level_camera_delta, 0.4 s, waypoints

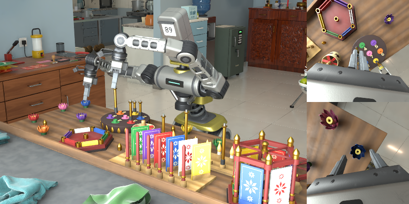R -374 614 2179, -21 98 0, 0 0 100, 70. L -180 454 1792, -20 98 0, 1 0 100, 6. Base. Camera 680, 0 29 96, 100 1 0

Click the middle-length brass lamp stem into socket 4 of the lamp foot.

R501500499500500500500 L494528536500499502494 B500500500
